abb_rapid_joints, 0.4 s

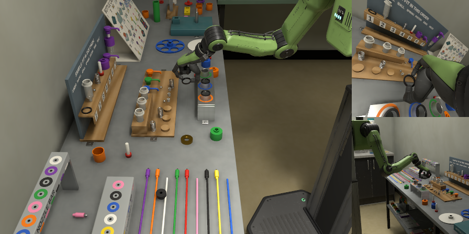R joints 2 26 110 -85 47, 470 -347 128, -1 0 -100, 75 -66 0, 18, tips 17 23 106, 17 69 108, 6 44 65, -10 42 57. Torso joints 815. Base. Camera 728 764 857, -15 -77 -62, -98 21 -3
MoveAbsJ [1.6,26.1,110.1,-84.9,46.8], vmax, fine, tool0;
g_MoveTo 18.4;
Set_thumb [16.7,23.2,106.5];
Set_index [17.0,69.1,107.7];
Set_middle [6.1,44.3,64.8];
Set_ring [-10.2,42.3,57.1];
Set_torso [814.8];
Set_base [0.0,0.0,0.0];

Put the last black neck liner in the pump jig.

MoveAbsJ [1.4,26.4,110.1,-84.8,47.0], vmax, fine, tool0;
g_MoveTo 14.5;
Set_thumb [16.4,24.8,105.4];
Set_index [18.1,65.0,106.8];
Set_ring [-10.1,41.5,57.6];
Set_base [0.0,0.0,-2.7];
